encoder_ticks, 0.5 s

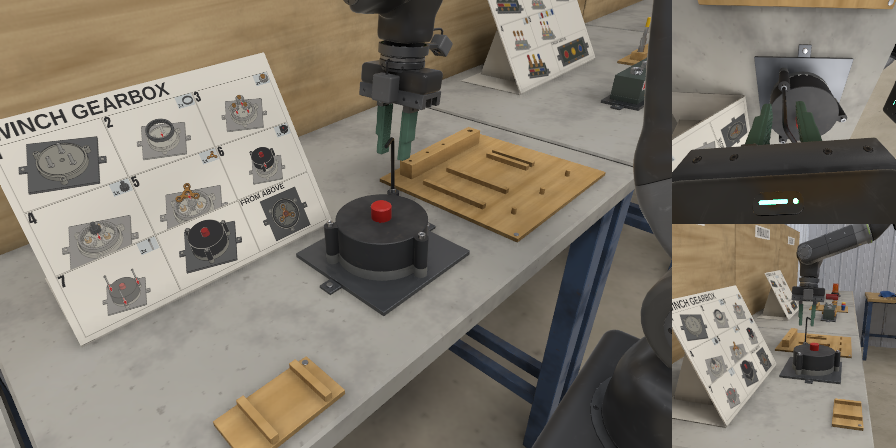R joints 8 26 85 9 69 -101, 509 -94 139, 1 14 -99, -100 -1 -1, 29. Torso joints 470. Camera 85 465 464, 59 -59 -55, -73 -68 -6
2136,2349,3019,2148,2835,893,29,470

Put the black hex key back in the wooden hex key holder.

2206,2327,3071,2305,2736,1108,29,470
